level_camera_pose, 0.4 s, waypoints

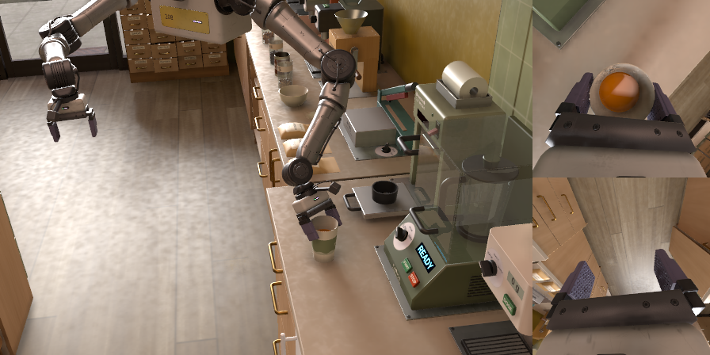R -565 745 1508, 6 100 -5, -99 5 -12, 94. L 121 988 1347, 40 79 -47, -76 0 -65, 79. Base. Camera 1084, -2 52 86, 100 4 0
R359686627506600495401505488094 L530747587540579453424500435079 B500500500

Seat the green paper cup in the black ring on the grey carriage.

L531747586540578453424500435079
